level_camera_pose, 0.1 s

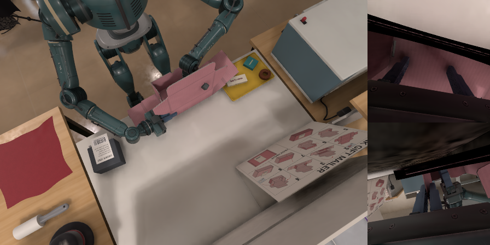R -85 919 342, 81 20 55, -56 -1 83, 6. L 5 950 456, 8 99 -13, -83 0 -55, 79. Base. Camera 1826, -4 95 31, 100 4 0
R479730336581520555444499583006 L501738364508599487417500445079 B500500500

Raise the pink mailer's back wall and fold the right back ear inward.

R480730335578520560439498580000 L502741365507599487417499445080
